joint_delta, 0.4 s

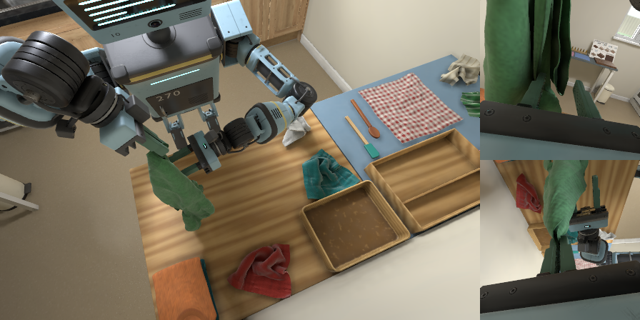R joints 150 21 -88 67 123 -96 141, 524 -77 1317, 14 34 -93, -99 -3 -16, 4. L joints 93 28 -66 108 100 -26 -21, 479 -94 1149, 11 -99 -9, -99 -11 2, 45. Torso joints 436. Base. Camera 814 3 1704, -45 13 -88, 37 93 -5

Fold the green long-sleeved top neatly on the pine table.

R500500500500500500500499 L501502498505494503508478
